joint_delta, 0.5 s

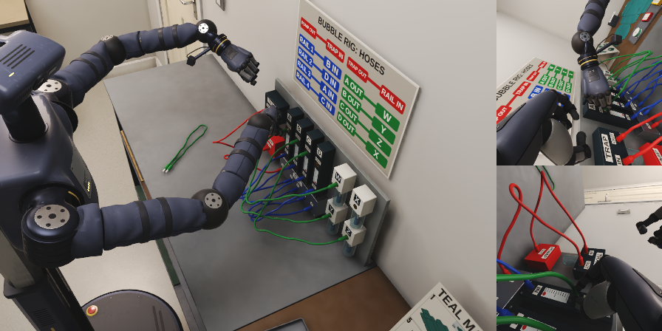R joints 75 -2 -74 52 70 -37 -64, 711 157 237, 72 9 -68, -13 99 0, 0, tips 17 36 124, 16 55 125, 6 45 63, -10 43 56, -22 42 51. L joints 78 59 -68 79 126 -51 -83, 656 283 349, 56 -22 -80, -12 93 -34, 11, tips 17 -29 106, 18 -66 108, 7 -43 74, -10 -41 66, -21 -39 59. Torso joints 792. Base. Camera 273 -831 1157, 22 67 -71, 95 -31 0

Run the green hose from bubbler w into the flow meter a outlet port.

R500497501491502503494500t500509497i501491497m500500500r500499500l501500500 L500497500494500499498501t500501500i500500500m499500499r500500500l500500500 B500500500
